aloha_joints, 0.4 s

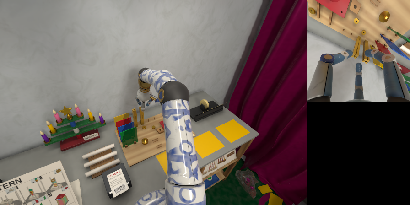R joints 26 52 21 64 -17 55 -96, 685 -151 224, 20 0 -98, 0 100 0, 36, tips 0 -26 146, 22 13 146, -23 13 147. Torso joints 581. Base. Camera 16 112 858, 68 -34 -65, -45 -89 0
[0.449, 0.910, 0.374, 1.114, -0.299, 0.967, -1.669, 0.25, 0.000, -0.026, 0.146, 0.022, 0.013, 0.146, -0.023, 0.013, 0.147, 0.581, 0.000, 0.000, 0.000]

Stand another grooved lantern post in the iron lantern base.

[0.399, 1.019, 0.368, 0.896, -0.305, 1.069, -1.684, 0.25, 0.000, -0.026, 0.146, 0.023, 0.013, 0.146, -0.023, 0.013, 0.146, 0.581, 0.000, 0.000, 0.000]
